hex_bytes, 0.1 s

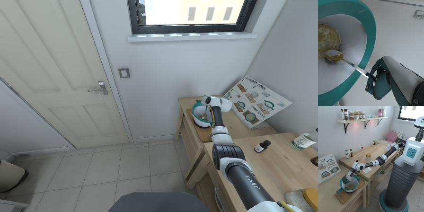R 389 532 656, 53 46 71, -84 19 51, 4, tips 17 33 107, 18 59 108, 7 44 65, -10 42 57, -22 41 52. Base. Head 0 41. Camera 719, 0 66 75, 100 0 0

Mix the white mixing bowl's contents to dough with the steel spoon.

800800800800800800FFF800800800800800800800800800800800800800800800800800800800800
